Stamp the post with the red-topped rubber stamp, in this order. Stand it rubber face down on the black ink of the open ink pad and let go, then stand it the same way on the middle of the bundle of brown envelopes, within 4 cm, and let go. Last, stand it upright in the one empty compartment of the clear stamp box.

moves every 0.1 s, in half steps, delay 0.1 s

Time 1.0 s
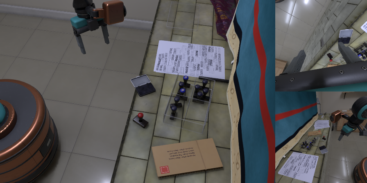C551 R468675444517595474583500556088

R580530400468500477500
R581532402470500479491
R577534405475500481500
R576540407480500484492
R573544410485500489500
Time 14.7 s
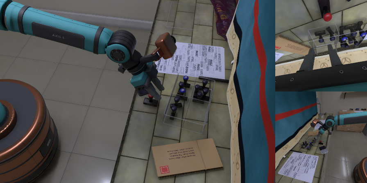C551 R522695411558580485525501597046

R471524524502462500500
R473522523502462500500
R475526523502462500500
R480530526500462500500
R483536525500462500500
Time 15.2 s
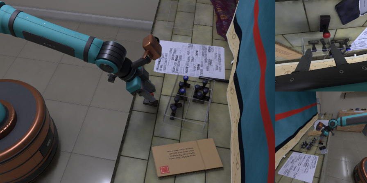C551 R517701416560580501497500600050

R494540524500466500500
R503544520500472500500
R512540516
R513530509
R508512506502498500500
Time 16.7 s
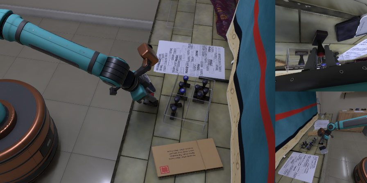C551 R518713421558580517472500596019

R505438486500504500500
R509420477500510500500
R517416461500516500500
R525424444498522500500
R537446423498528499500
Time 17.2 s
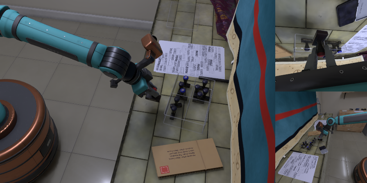C551 R521696414559580512481500598019

R544466409500534498500
R547482398500536498500
R548490393500538498500
R550494393498540499500
R549496391498540499500
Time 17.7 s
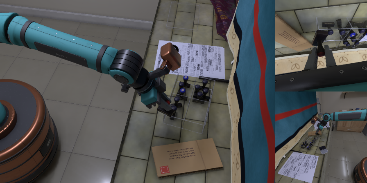C551 R532692391560580495510499600019

R549504391498540500500
R548512393498538500500
R544528403498532499500
R537542415498526499500
R525552436498516499500
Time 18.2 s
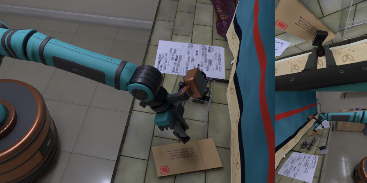C551 R543696369556580479535500594019

R518550456500510498500
R512542472
R506530482
R502518491
hold
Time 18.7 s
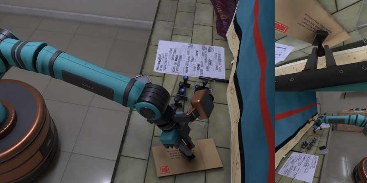C551 R547707360555580475541500591019

hold
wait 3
R498500499
R498504499
R498506500
R496506501
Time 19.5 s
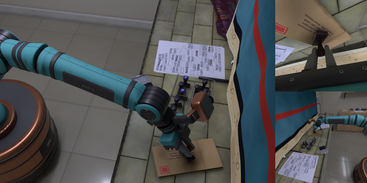C551 R547708360555580475541500591019

R496504501
R496504501
R498504500
R498496500
hold
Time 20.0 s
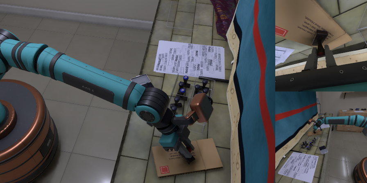C551 R547709360555579475541500591019

hold
hold
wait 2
R498496500500500500526
hold
hold
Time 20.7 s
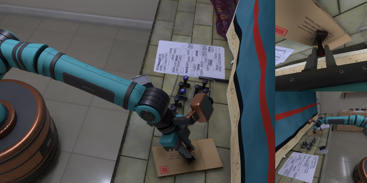C551 R547709360555580475541500591025

hold
R496496501500498500530
R499496502500486500500
R499496502500472500500
R499496502500460498500
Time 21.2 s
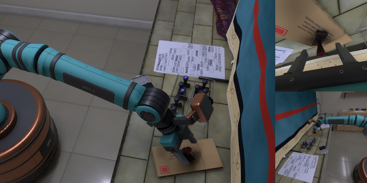C551 R547709360556580478536500593075

R497496503500456498500
R497494505500456498500
R499494504502458500500
R499496504502458500500
R499498504502456500500
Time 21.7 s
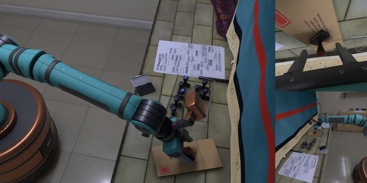C551 R547709360561579496506501600075

R497496505500456498500
R497496503500458498500
R497494505502472500500
R497498503502486500500
hold
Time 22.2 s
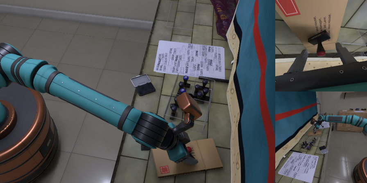C551 R547709361559579515474501597075

R496494501500500500500
hold
hold
R498498500500500500460
R496496501500500500460
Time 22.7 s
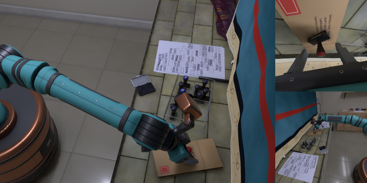C551 R547709361559579517473500596075

R496496501500500500460
R496496501500500500460
R498496500500500500475
hold
R498494500
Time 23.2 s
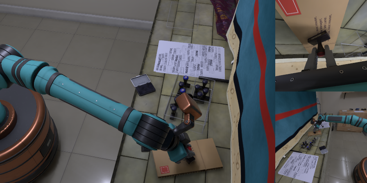C551 R547709361559579517472500596019

R499482502
R499466504
R501442514500508500500
R506426525500518498500
R513426544500528498500
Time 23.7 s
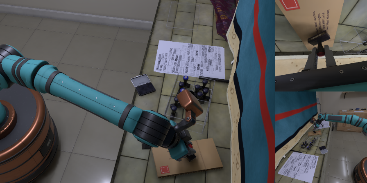C551 R548703363559579515475499597019

R516438558500534498500
R521460567500538500500
R522476571500540498500
R520488573498540499500
R520494573498540499500
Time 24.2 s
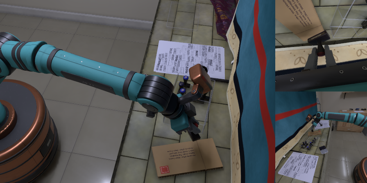C551 R552692375561579500500500600019

R522494579500538500500
R522498581500536500500
R521502577500530500500
R517504568500520498500
R510508549500510498500
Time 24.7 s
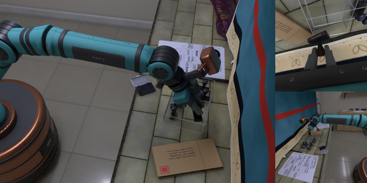C551 R558693393558579482530500595019

R506512532
R502508516
hold
hold
hold
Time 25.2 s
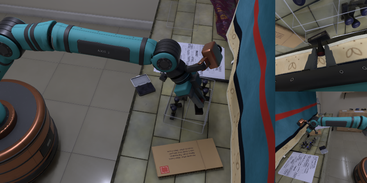C551 R560695400558579479534500594019

R496512499
R496528499
R496550501
R498556500
R496558501
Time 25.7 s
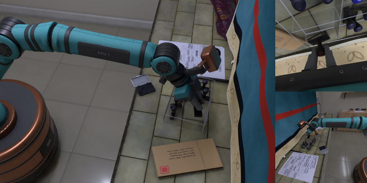C551 R560702400558579479534500594019

R496550501
R496536501
R498524500
R498510500
hold
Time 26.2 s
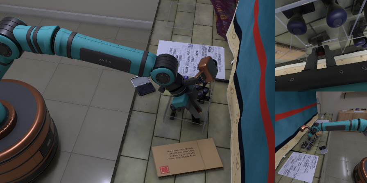C551 R560712400558579479534500594019

R496498501500500502500
hold
hold
R498498500500500500519
hold
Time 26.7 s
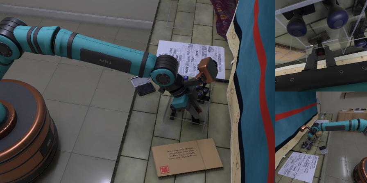C551 R560712400558579479534500594019

hold
hold
R496494501
R490482502
R485464506
R473438509
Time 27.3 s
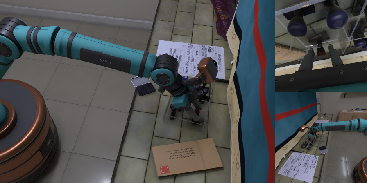C551 R559710400558579479534500594038

R466420512500500500511
R454404515
R449396519500500500520
R445396520
R445400520500500500514
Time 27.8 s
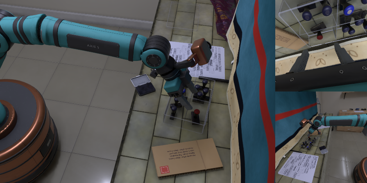C551 R549689404558579479534500594068

R450412516
R458424514500500500507
R466440511
R473454509
R483472504
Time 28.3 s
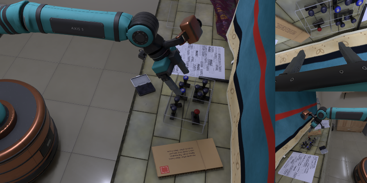C551 R540673407558579479534500594089

hold
hold
hold
hold
hold
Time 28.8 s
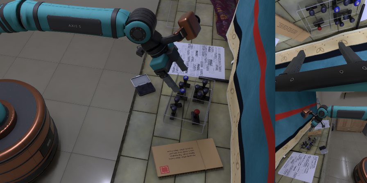C551 R539672407558579479534500594089

hold
hold
hold
hold
hold
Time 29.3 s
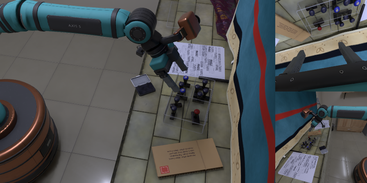C551 R539672407558579479534500594089

done
